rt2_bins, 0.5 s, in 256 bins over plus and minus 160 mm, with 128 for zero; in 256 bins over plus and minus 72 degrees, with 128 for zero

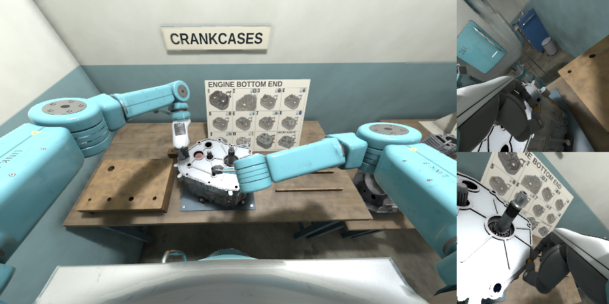R 378 -92 182, 0 0 -100, 87 -50 0, 1, tips 18 34 106, 19 56 108, 6 44 68. L 478 157 183, 0 0 -100, 98 17 0, 1, tips 18 -34 107, 19 -55 108, 7 -44 69. Base. Camera 123 -2 654, 61 -1 -79, -2 -100 0

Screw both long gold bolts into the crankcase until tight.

0 128 128 128 128 128 128 240 128 124 129 127 134 129 128 128 128 128 128 128 128 128 128 240 128 133 130 128 122 130 128 128 128 128 128 128
